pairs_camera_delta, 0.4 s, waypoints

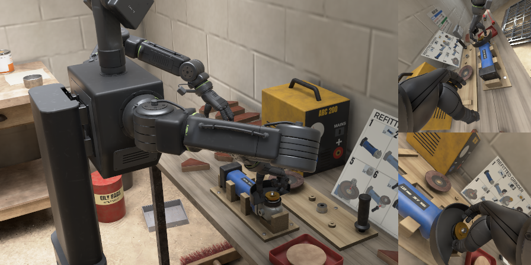R 203 167 1430, 8 92 38, 89 -24 39, 48, tips 13 9 104, 20 69 105, 5 70 105, -8 34 54, -18 33 49. L 60 -24 1690, 5 91 41, -84 -18 52, 62, tips 13 -2 104, 17 -76 105, 3 -77 105, -10 -77 102, -23 -76 91. Base. Camera 856, -5 -91 -41

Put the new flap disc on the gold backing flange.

R: position x=+8 y=-45 z=+2 grip=+1 thumb thumb_x=-1 thumb_y=-1 thumb_z=+0 index index_x=+0 index_y=+0 index_z=+0 middle middle_x=+0 middle_y=-1 middle_z=+0 ring ring_x=+0 ring_y=-1 ring_z=+1 little little_x=+0 little_y=+0 little_z=+1 | L: position x=+0 y=+0 z=+0 rotation rx=+0.2 ry=-0.3 rz=+0.0 grip=+1 thumb thumb_x=+0 thumb_y=+0 thumb_z=+0 index index_x=+0 index_y=+0 index_z=+0 ring ring_x=+0 ring_y=+0 ring_z=+0 little little_x=+0 little_y=-2 little_z=-1 | base forward=+0 left=+0 turn_left=+0.0
